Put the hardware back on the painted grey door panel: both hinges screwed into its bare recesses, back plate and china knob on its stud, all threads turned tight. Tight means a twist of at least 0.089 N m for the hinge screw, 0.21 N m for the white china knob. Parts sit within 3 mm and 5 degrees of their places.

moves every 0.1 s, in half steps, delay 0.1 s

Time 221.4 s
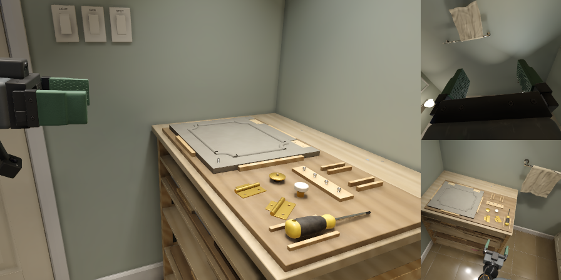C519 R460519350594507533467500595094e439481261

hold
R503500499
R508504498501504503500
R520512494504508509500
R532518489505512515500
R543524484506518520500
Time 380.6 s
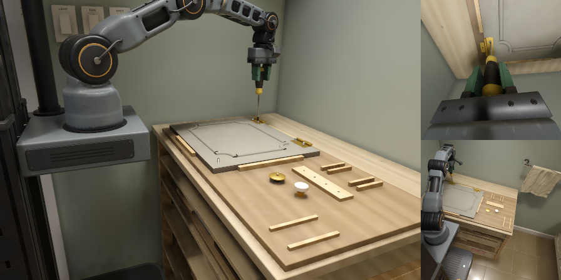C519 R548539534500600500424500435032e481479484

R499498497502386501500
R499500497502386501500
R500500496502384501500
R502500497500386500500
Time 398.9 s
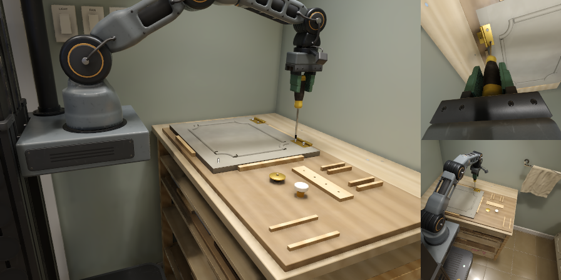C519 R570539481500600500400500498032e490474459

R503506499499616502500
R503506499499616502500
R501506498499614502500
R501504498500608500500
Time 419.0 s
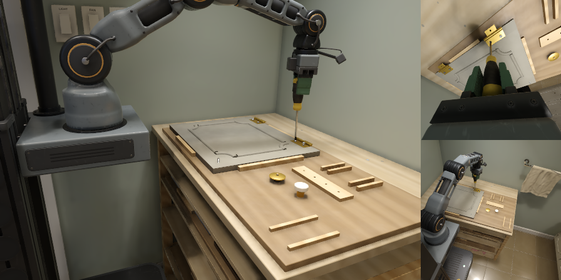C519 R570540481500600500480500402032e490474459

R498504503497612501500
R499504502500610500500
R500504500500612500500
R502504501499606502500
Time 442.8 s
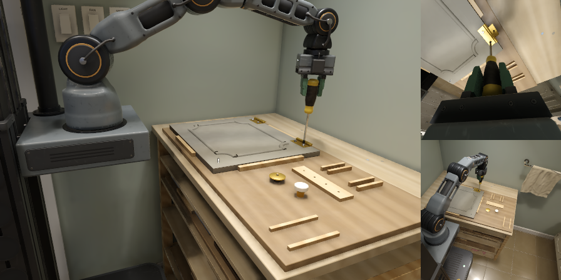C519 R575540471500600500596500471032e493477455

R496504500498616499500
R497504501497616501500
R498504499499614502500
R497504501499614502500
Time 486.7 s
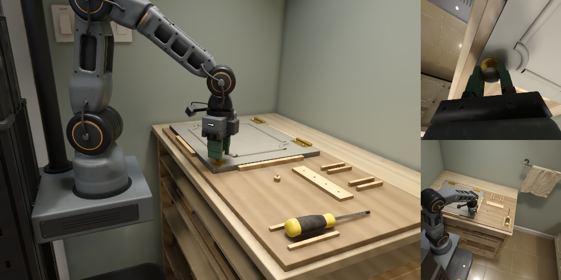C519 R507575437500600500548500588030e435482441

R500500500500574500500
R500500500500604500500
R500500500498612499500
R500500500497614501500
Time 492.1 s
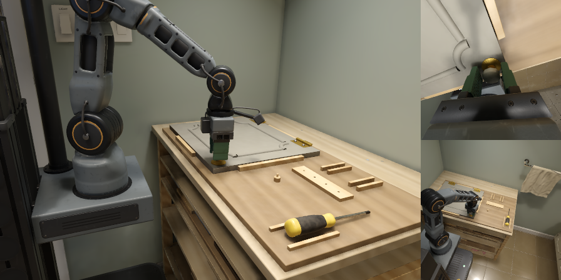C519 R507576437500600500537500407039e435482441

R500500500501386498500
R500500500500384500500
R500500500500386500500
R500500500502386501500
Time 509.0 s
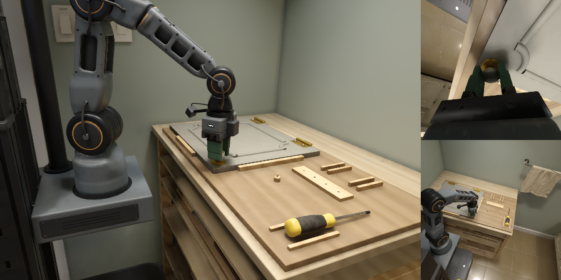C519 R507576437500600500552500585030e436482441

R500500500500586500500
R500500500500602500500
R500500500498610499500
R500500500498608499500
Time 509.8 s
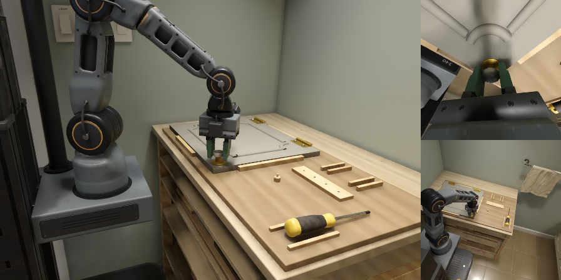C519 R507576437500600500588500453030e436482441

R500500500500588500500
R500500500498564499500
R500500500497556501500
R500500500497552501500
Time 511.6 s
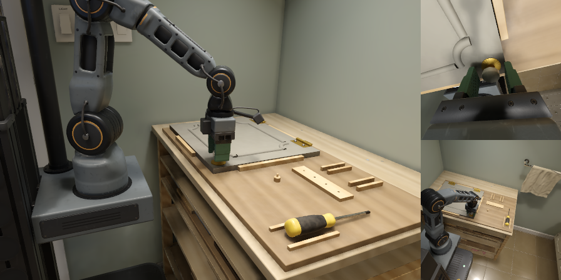C519 R507574437500600501526501403050e434482441

R510438499500508493500
R515424498499514486500
R522416499501520479500
R529414499502526473500
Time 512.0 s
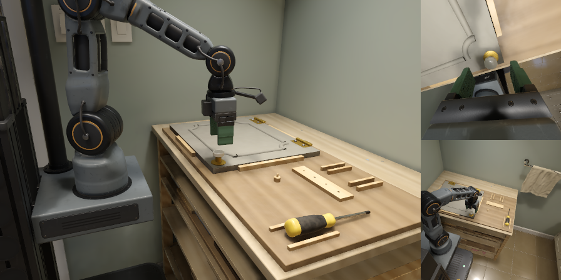C519 R509559437508600500518499402070e425481441

R532416498502530471500
R527430498504526474500
R522446499504520479500
R513472498503510488500
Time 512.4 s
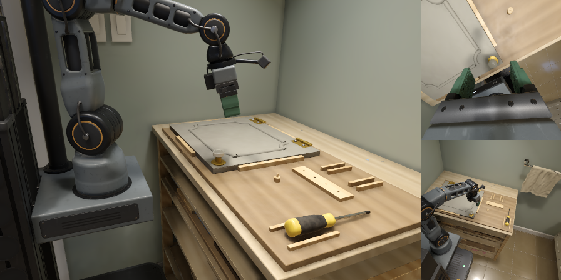C519 R515542436528596499498500400070e418482441

R504492500
R502500501500500500500
hold
hold
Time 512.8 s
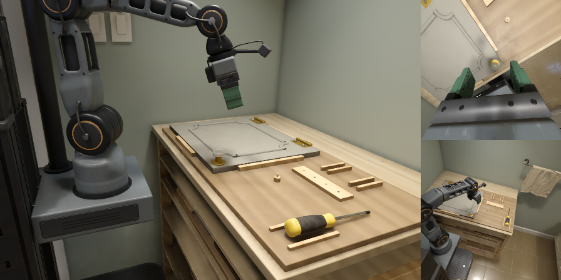C519 R516540437531595499495500400070e418482441

hold
hold
hold
hold
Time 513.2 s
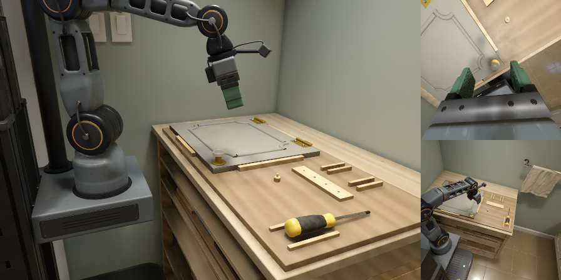C519 R516540437531595499495500400070e418482441

hold
hold
hold
hold
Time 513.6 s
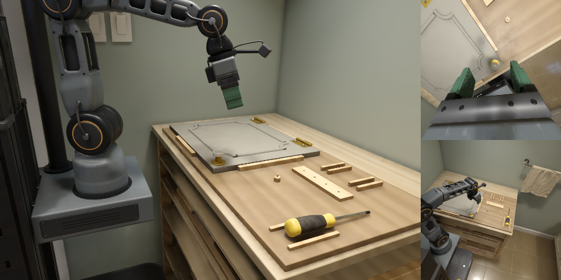C519 R516540437531595499495500400070e418482441

done
